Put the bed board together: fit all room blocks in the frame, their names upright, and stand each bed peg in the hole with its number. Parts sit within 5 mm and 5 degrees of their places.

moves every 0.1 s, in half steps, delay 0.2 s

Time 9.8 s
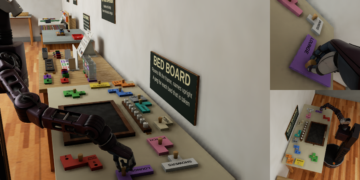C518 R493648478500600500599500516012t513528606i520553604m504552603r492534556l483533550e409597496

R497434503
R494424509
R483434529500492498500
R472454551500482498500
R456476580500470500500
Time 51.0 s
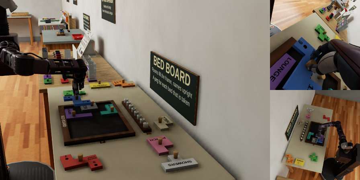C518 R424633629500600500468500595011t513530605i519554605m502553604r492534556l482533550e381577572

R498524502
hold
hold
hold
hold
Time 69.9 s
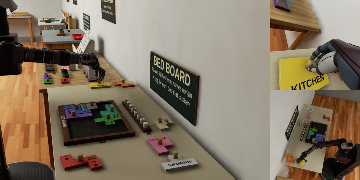C518 R439647754500600500552501585011t513529605i520553605m502552603r492534553l483533549e399590675

R497424493500502500500
R496436471500510500500
R496456442500518500500e538462429
R498478407500530500500e542466403
R497490385500538502500e537474389
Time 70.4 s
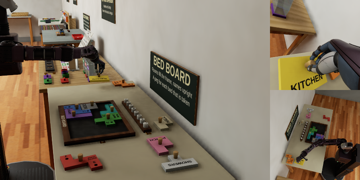C518 R439631748500600500558500581011t513529606i520553605m502552603r492534553l483533549e406581665

R496498372500542502500e527484385
R496500370500544500500e517490387
R496500370500546500500e509490395
R496500370500546502500
R497500372498544502500e494490405
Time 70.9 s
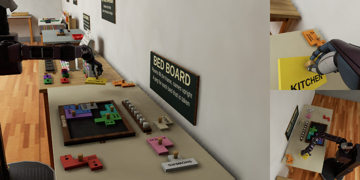C518 R439630719500600501582499558011t513529606i520553605m502552603r492534553l483533549e412576635

R497498372498544502500
R496500372498544502500
R496502370498544502500
R496500370498544500500
R496500372498544502500
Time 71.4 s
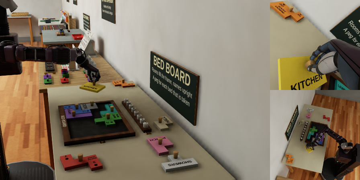C518 R438630685500600501598500521011t513529606i520553605m502552603r492534553l483533549e408575610

R496500378498542502500
R498500391498538502500e467420448
R498500418498530500500e475402474
R498496446498520500500
R497498475500510502500
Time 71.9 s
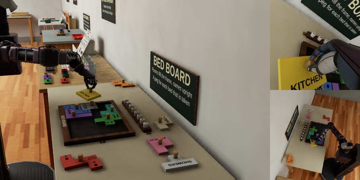C518 R438631654500600501599500484011t513529606i520553605m502552603r492534553l483533549e400564594

R500500490
hold
R500498502498500500500
hold
B500499499
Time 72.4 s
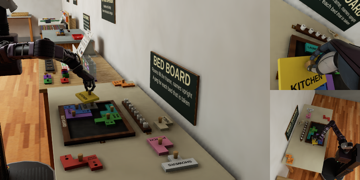C518 R438631649499600501598501478011t513529606i520553605m502552603r492534553l483533549e398563592

B501492490
B502479475
B502466459
B502457447
B502452441
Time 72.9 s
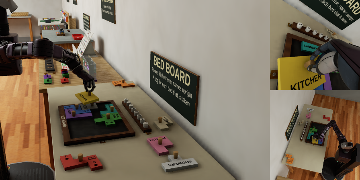C518 R439630638500600500596500473011t513529606i520553605m502552603r492534553l483533549e396563578

B502454445
B502461453
B501473467
B501487483
hold
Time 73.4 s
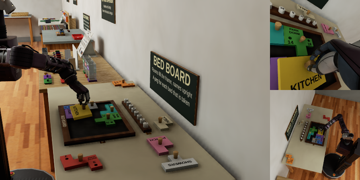C518 R437631588500600501589501455011t513529606i520553605m502552603r492534553l483533549e384563542

hold
hold
hold
hold
hold
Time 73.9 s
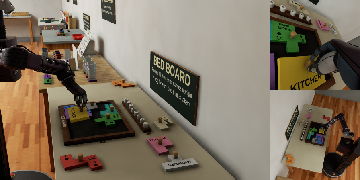C518 R437630586500600500589500454011t513529606i520553605m502552603r492534553l483533549e384563541

hold
R496514507
R494532509
R496540507
R497536503
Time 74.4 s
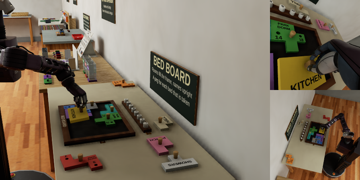C518 R436633586500600500588500453011t513529606i520553605m502552603r492534553l483533549e385564542

R498522502
hold
hold
hold
hold
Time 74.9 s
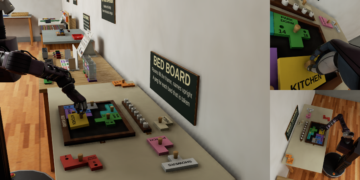C518 R436639587500600500589500454011t513529606i520553605m502552603r492534553l483533549e386567542

hold
R499498504
hold
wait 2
R498498502493500503500
R498498502488500508500
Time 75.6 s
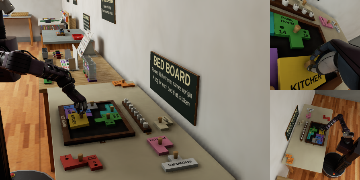C518 R436639587500600500589500453011t513529606i520553605m502552603r492534553l483533549e386567543

R499498504486502509500e521482523
R499498504486502509500
hold
hold
hold
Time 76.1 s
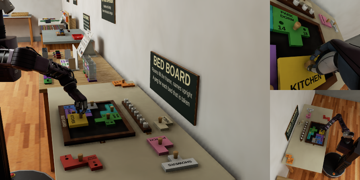C518 R436639587493599490588501453011t513529606i520553605m502552603r492534553l483533549e391564547

hold
R500500502
R500502502500500502500e503492507
R500506502e503496505
R500506502
R500508502
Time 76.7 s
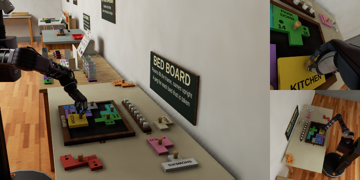C518 R436640586493599490588502452011t513529606i520553605m502552603r492534553l483533549e391564548

R500508502
R498508502
R498508502
R493508503
R489508504
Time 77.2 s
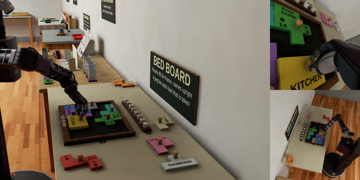C518 R436642586492599490588502453011t513529606i520553605m502552603r492534553l483533549e392566548

R489508502
R495506503
R498504502
hold
hold
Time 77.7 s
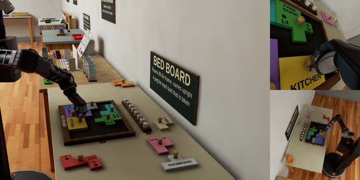C518 R435645587493599490588502453010t513530606i520553605m502552603r492534553l483533549e392567549

hold
Rt500509497i499495498m501496498
Rt499500500i500499500m500499500
Rt500498500i500502500m500502500
Rt500496500i500504500m499504500
Rt500486499i500511500m500512501r500500501
Rt500481499i500519500m501520502l500500501
Rt500486499i500512500m502513502r500500502
Rt500494499i500502500m503503501l500500501
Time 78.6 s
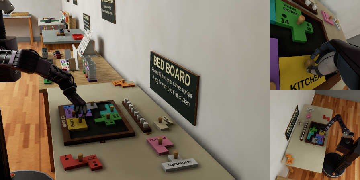C518 R435645586492599490588502453028t513520605i520562605m501560604r492534554l483533549e392567548

Rm503498500
hold
R498490502503500497500
R498472502508500493500
R499460487512502490500
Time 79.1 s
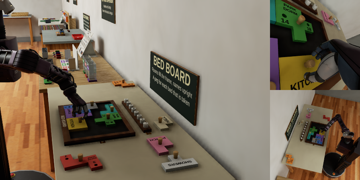C518 R435645587493599490588502453045t513511604i520568605m505568605r492534555l482533550e391567548

R503460466512504490500
R508470436510508492500e440494448
R516482407505512495500e439500452
R518494389502516498500e440508456
R520498382500518500500e440520458
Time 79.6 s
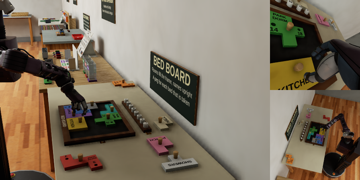C518 R436636577500600500586500449044t513511604i520568605m505568605r492534555l482533550e379565537

R520500380500518500500e446524466
R521500378500518500500e457526474
R521498378498516500500e464522480
R519498375498518500500e480514489
R520500380498518500500
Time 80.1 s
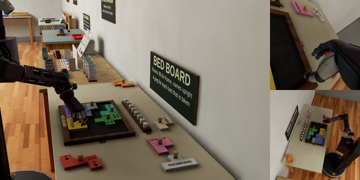C518 R442636545499600501577501436044t513511604i520568605m505568605r492534555l482533550e366571528

R522498380498518500500
R520500383498516500500
R519504394498514498500
R517510416498512498500
R510518447498508500500
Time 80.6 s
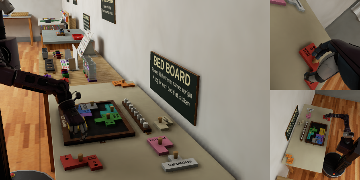C518 R447637512499600501566501425044t513511604i520568605m505568605r492534555l482533550e367573529

R506516475498504500500
R501508494
R500500502
hold
hold
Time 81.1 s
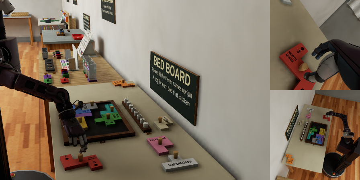C518 R450640502500600501562501422044t513511604i520568605m505568605r492534555l482533550e371575531

R500514508t500505500i500495500m500495500
R501530513
R501536513i500495500m500495500e515510507
R501532506t499504500i500495500m500495500e512506509
R499518504t499504500
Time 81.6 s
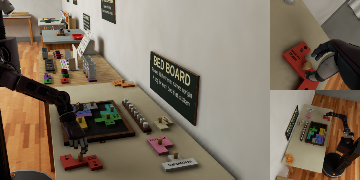C518 R450645503500600500562500422035t513515604i520563605m505563605r492534555l482533550e372576532

Rt499500500i500499500m500499500
R498500502t501506499i499496499m500497499
Rt501500500i500499500m500500501
Rt501505500i498495500m498495500
Rt500510500i499494499m498491497
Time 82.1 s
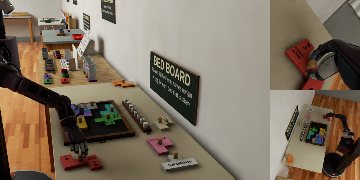C518 R450648503500600500562500422026t513520604i520558605m505559605r492534555l482533550e373577532

Rt501512500i499491498
Rt501513499i499491498m499491496
Rt501515497i499492497m500491495
Rt501519495i499491497
Rt501520494
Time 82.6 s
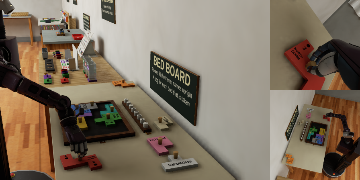C518 R450648503500600501562500422012t513527605i519551604m502551603r492534555l482533550e373577532

hold
Rt500519493
hold
hold
R497480503
R497460503
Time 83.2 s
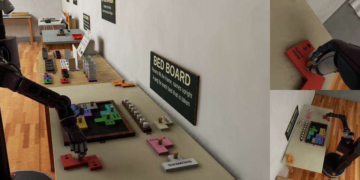C518 R450648503500600501562500422011t513528605i519552604m502552603r492534555l482533550e373577532

R499438504
R498428508
R500438527500492500500
R500456553500484500500
R502476584500474500500
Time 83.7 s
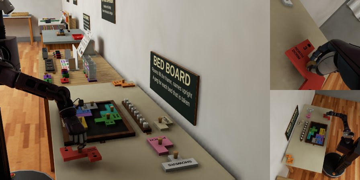C518 R450635505500600500563500422011t513528605i519552604m502552603r492534555l482533550e369572530

R504488610500468500500e495492497
R506496622500464500500e500486502
R505498626500462500500
R504498628502460500500
R504498628502460500500
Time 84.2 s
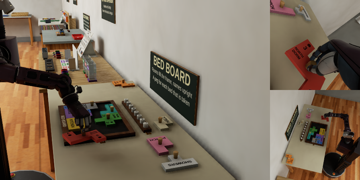C518 R451631529500600500581500441011t513528605i519552604m502552603r492534555l482533550e368569529

R503500626500460500500
R504498628500460500500e538490523
R504500628502462500500e543486528
R505500626502462500500
R503500626500462500500
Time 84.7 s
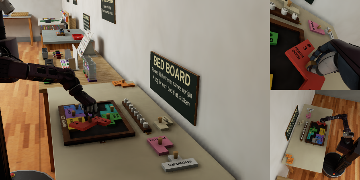C518 R453631563500600500597500474011t513528605i519552604m502552603r492534555l482533550e376567534

R503498624500462500500
R505496626500462500500e553490549
R505498624500462500500e553488555
R503496626502462500500e551490558
R503498626502462500500e550498562
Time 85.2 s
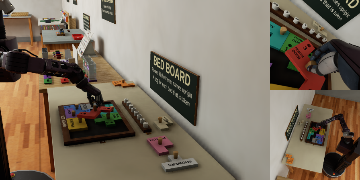C518 R454631596500600500600500509011t513528605i519552604m502552603r492534555l482533550e390565547

R503498626500460500500e548498568
R504498622500462500500e545496573
R504502613500466498500e539500572
R503508599502470498500
R500520564502480500500
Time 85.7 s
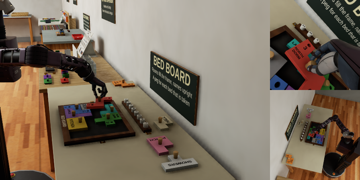C518 R456631628499600500591501543011t513528605i519552604m502552603r492534555l482533550e403564566

R499532533500490500500
R499538512
R497536505
R498522502
hold
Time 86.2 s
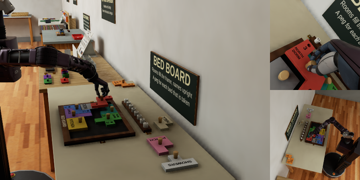C518 R456640640499600500584501554011t513528605i519552604m502552603r492534555l482533550e406570573

hold
hold
R496496501500498502500
R492496500498498502500
R494500499498498502500
R496504501
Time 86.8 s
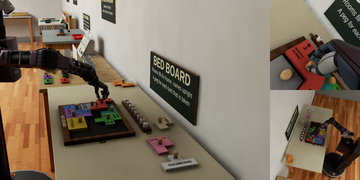C518 R456640640499600500584501554011t513528605i519552604m502552603r492534555l482533550e406571573

R498508502
R498510502
R500508502
R498508502
R497508503
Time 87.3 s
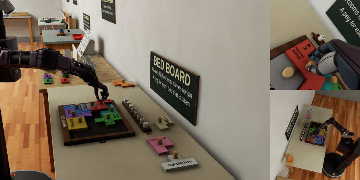C518 R455642640498600499584502555011t513529605i519552604m502552603r492534555l482533550e406572573

R497510503
R499508504
R498506502
hold
hold
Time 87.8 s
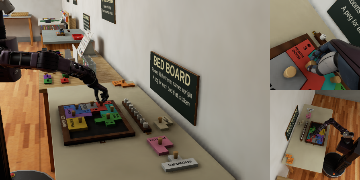C518 R455645640498600499584502555011t513529605i519552604m502552603r492534555l482533550e407574573

hold
R500500502t500509497i499495499m501495498
Rt501500500i500499500m500499500
Rt500498500i500502500m500502500
Rt500496500i500504500m499504500
Rt500487499i500511500m500512501
Rt499482499i500516501m501518502
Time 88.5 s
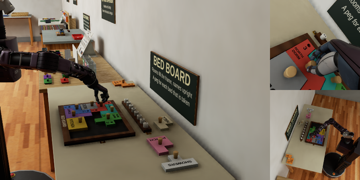C518 R455645640498600499584502555016t513525605i519554605m502554603r492534555l482533550e407574573

R498498502t499487499i501510500m503512502
Rt500495499m503503501
hold
Rt500501500
R498488502
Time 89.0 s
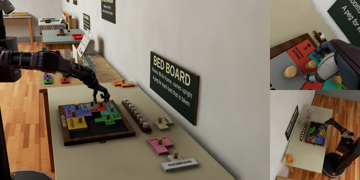C518 R455645640498600499584502555044t513511604i520567605m505568605r492534555l482533550e407574573

R498470502500500498500e498478498
R498460502e495468493
R498456502502500498500
R500466502
R498484502
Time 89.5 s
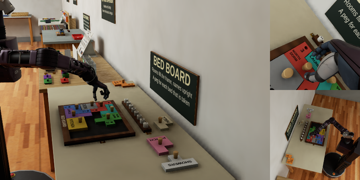C518 R455638640499600500584501555044t513511604i520567605m505567605r492534555l482533550e406569572

hold
hold
hold
B501500505
B503499513
B506499523
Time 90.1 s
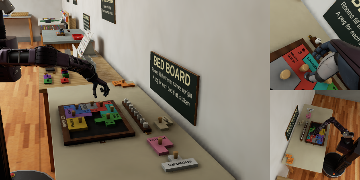C518 R455636640499600500583501555044t513511604i520567605m505567605r492534555l482533550e406568572

B509498532
B511498541
B513497548
B515497555
B517497563
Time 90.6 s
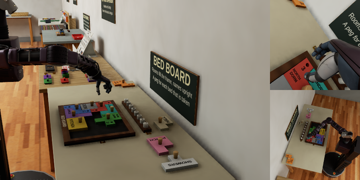C518 R459636661499600500574501567044t513511604i520567605m505567605r492534555l482533550e419568584

B518497569
B519496573
B520496577
B521496578
R498498502 B521496580
